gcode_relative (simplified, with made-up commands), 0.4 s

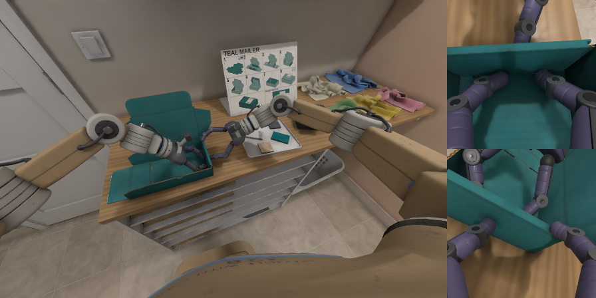R 471 -74 57, 2 89 -45, 86 21 46, 59, tips 0 -37 146, 0 39 146. L 439 -43 27, 2 -69 -72, -100 -3 0, 29, tips 0 24 147, 0 -22 146. Base. Camera 97 -23 482, 63 -18 -76, -28 -96 0

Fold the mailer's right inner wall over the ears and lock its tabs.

T1 G91 G1 X0.0 Y0.0 Z-3.4 A0.0 B0.0 C0.0 S44.9
T1 M100 (thumb) 0.0 7.5 -1.3
T1 M100 (index) 0.0 -7.8 -2.0
T2 G91 G1 X-0.1 Y0.1 Z-1.1 A0.0 B0.0 C0.0 S29.9
T2 M100 (thumb) 0.0 -0.8 -1.3
